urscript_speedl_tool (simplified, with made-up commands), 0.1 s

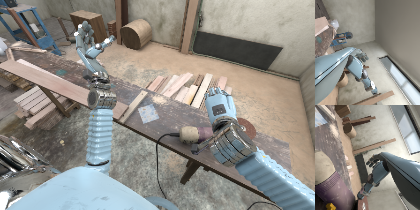R 227 411 309, 51 84 19, -7 -18 98, 108, tips 16 23 126, 25 155 127, 6 155 127, -11 156 122, -28 156 103. L -210 199 500, 55 -50 67, 80 9 -59, 108, tips 16 -23 126, 25 -155 127, 7 -155 127, -11 -156 122, -28 -156 103. Camera 548, 0 77 64, 100 0 0

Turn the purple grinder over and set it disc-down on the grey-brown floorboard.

right: speedl(in_tool([0.098, -0.113, -0.025, 0.09, -0.53, 0.18]), a=5)
right: rq_move(0)
right: set_thumb([0.000, 0.000, 0.000])
right: set_index([0.000, 0.000, 0.000])
right: set_middle([0.000, 0.000, 0.000])
right: set_ring([0.000, 0.000, 0.000])
right: set_little([0.000, 0.000, 0.000])
left: speedl(in_tool([0.000, 0.000, 0.000, 0.00, 0.00, 0.00]), a=5)
left: rq_move(0)
left: set_thumb([0.000, 0.000, 0.000])
left: set_index([0.000, 0.000, 0.000])
left: set_middle([0.000, 0.000, 0.000])
left: set_ring([0.000, 0.000, 0.000])
left: set_little([0.000, 0.000, 0.000])
